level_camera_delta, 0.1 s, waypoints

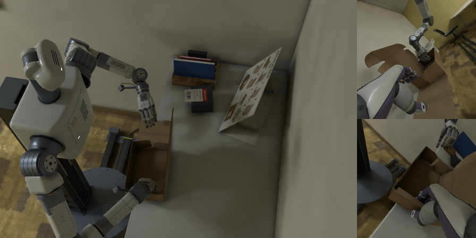R -202 1755 681, -1 98 -18, 9 18 98, 7, tips 16 34 124, 20 56 124, 5 56 123, -12 58 120, -28 56 110. L -194 1706 1042, 23 83 -51, -9 54 84, 70, tips 15 -4 124, 21 -89 126, 4 -89 125, -12 -90 122, -27 -88 110. Camera 1793, -2 85 52, 100 3 0

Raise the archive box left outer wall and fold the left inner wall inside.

R500507498499500500493t504529487i501487494m500493497r500500500l500500500 L492511532483497507499t500500500i500500500r500500500l499496499
